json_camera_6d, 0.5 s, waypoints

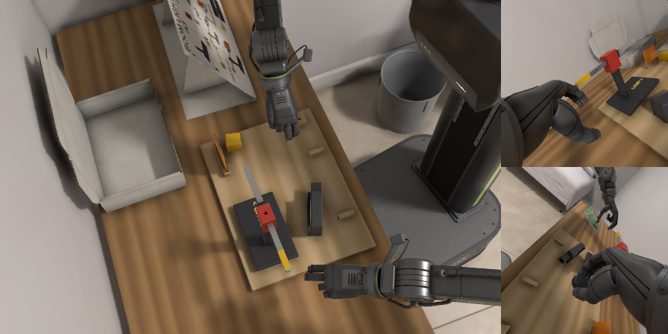R 86 -88 1304, 8 45 89, 19 87 -46, 20, tips 13 22 104, 20 55 105, 5 54 105, -8 34 49, -18 34 43. L 152 215 1162, -24 22 95, 97 10 22, 52, tips 13 -7 104, 20 -71 105, 5 -72 105, -9 -34 55, -18 -33 50. Base. Camera 1289, -7 -46 -89
{"right": {"position": [0.086, -0.088, 1.304], "rotation": [0.979, -0.205, 0.020, 0.191, 0.869, -0.457], "gripper": 0.020, "thumb": [0.013, 0.022, 0.104], "index": [0.020, 0.055, 0.105], "middle": [0.005, 0.054, 0.105], "ring": [-0.008, 0.034, 0.049], "little": [-0.018, 0.034, 0.043]}, "left": {"position": [0.152, 0.215, 1.162], "rotation": [0.044, -0.971, 0.237, 0.971, 0.097, 0.219], "gripper": 0.052, "thumb": [0.013, -0.007, 0.104], "index": [0.020, -0.071, 0.105], "middle": [0.005, -0.072, 0.105], "ring": [-0.009, -0.034, 0.055], "little": [-0.018, -0.033, 0.050]}, "base": [0.000, 0.000, 0.000]}

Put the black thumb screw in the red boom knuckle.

{"right": {"position": [0.048, 0.001, 1.182], "rotation": [0.946, -0.313, 0.083, 0.316, 0.833, -0.454], "gripper": 0.005, "thumb": [0.016, 0.044, 0.097], "index": [0.018, 0.043, 0.102], "middle": [0.005, 0.044, 0.101], "ring": [-0.008, 0.034, 0.048], "little": [-0.018, 0.034, 0.043]}, "left": {"position": [0.153, 0.215, 1.162], "rotation": [0.044, -0.971, 0.236, 0.971, 0.098, 0.220], "gripper": 0.052, "thumb": [0.013, -0.007, 0.104], "index": [0.020, -0.072, 0.105], "middle": [0.005, -0.072, 0.105], "ring": [-0.009, -0.034, 0.055], "little": [-0.017, -0.033, 0.049]}, "base": [0.000, 0.000, 0.000]}
